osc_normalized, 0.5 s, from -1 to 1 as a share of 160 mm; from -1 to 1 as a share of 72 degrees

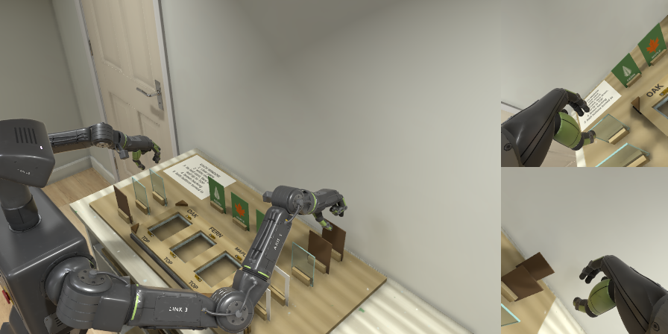R 707 -335 1116, 35 -30 -88, 93 19 31, 36, tips 15 21 125, 24 72 125, 6 72 125, -10 40 66, -21 39 59. L 522 350 1056, 22 10 -97, -97 11 -21, 36, tips 15 -21 125, 24 -72 125, 6 -72 125, -10 -40 66, -21 -39 60. Base. Camera -119 -916 1977, 55 61 -57, 74 -67 -2

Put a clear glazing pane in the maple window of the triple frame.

[-0.284, 0.223, -0.479, 0.242, 0.242, -0.098, 0.26, 0.000, 0.000, 0.000, 0.000, 0.000, 0.000, 0.000, 0.000, 0.000, 0.000, 0.000, 0.000, 0.000, 0.000, 0.000, -0.278, -0.011, -0.157, -0.084, 0.148, 0.073, 0.24, 0.000, 0.000, 0.000, 0.000, 0.000, 0.000, 0.000, 0.000, 0.000, 0.000, 0.000, 0.000, 0.000, 0.000, 0.000, 0.000, 0.000, 0.000]
